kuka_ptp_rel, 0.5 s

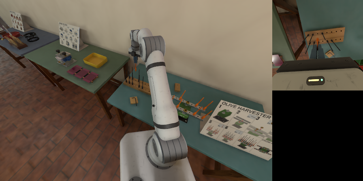R joints -5 49 61 0 69 41, 749 55 270, 1 0 -100, -60 -80 0, 4. Torso joints 543. Base. Camera -1 141 808, 61 -7 -79, -12 -99 0

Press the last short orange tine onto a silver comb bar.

PTP_REL {A1 5.41, A2 -15.29, A3 19.03, A4 0.01, A5 -3.74, A6 -5.40}
GRIP(0.0)
